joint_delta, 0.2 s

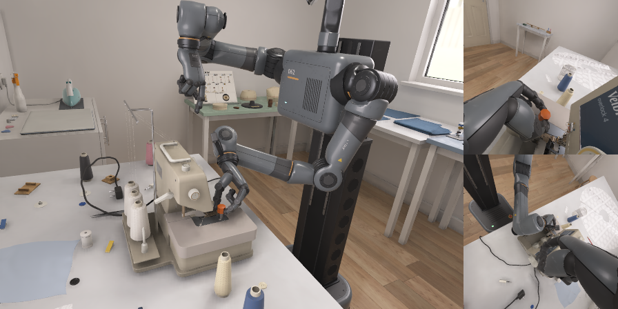R joints 84 52 -53 108 98 -101 -30, 521 -89 1123, 22 -52 -83, -16 82 -55, 0, tips 35 77 95, 30 110 121, 6 40 65, -13 38 60. L joints 10 -5 -35 92 -50 -115 166, 507 163 866, 68 33 -65, 57 -80 19, 6, tips 17 -31 123, 25 -62 125, 6 -45 64, -14 -43 56. Torso joints 643. Base. Camera 849 767 1312, -47 -79 -38, -87 49 6

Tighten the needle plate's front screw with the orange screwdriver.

Rt500500500i500500500m500500500r500500500 L502499501503499497496494t503488497i499511496m500500500r500500500 B500500500
